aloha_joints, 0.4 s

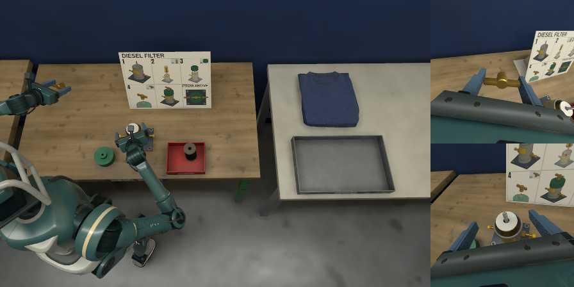R joints 30 29 -37 126 -142 68 10, 467 -29 170, 58 61 -53, 73 -68 2, 110. L joints 97 78 -85 132 -129 66 62, 493 293 288, 82 -1 -57, -1 -100 0, 68. Torso joints 399. Base. Camera 105 -597 1405, 34 15 -93, 41 -91 0
[1.685, 1.354, -1.490, 2.309, -2.251, 1.159, 1.091, 0.62, 0.524, 0.500, -0.644, 2.197, -2.472, 1.184, 0.183, 1.00, 0.399, 0.000, 0.000, 0.000]

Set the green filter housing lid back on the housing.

[1.685, 1.354, -1.490, 2.309, -2.251, 1.160, 1.091, 0.53, 0.492, 0.558, -0.658, 2.386, -2.372, 1.255, 0.180, 1.00, 0.399, 0.000, 0.000, 0.000]
